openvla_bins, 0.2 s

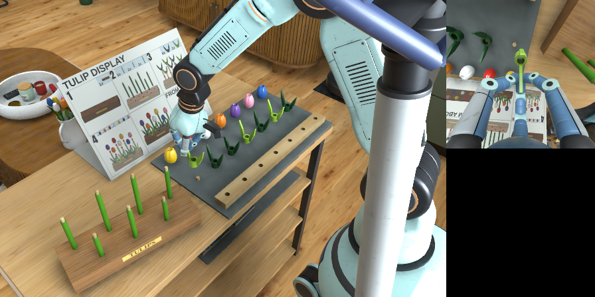R -98 -3 1032, -16 65 75, -88 25 -40, 2, tips 0 -10 147, 8 6 148, -7 4 147. Base. Camera 833, 0 -73 -68

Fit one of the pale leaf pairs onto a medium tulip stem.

124 126 110 127 108 108 0 128 128 128 128 127 127 128 128 128 128 128 128
